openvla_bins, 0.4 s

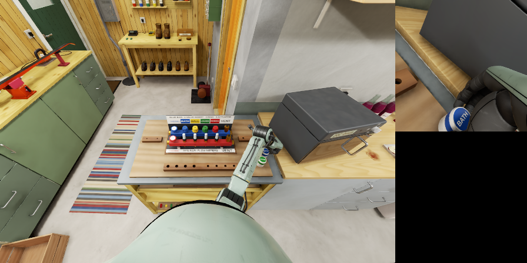R 409 121 873, 0 66 75, 96 -21 19, 36, tips 19 28 148, 31 83 150, 8 83 150, -13 49 77. Base. Head 7 49. Camera 1680, 0 -66 -75

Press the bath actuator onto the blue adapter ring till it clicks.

106 104 111 128 125 125 47 129 129 128 128 127 128 128 127 128 128 128 125 128 128 128 128 128
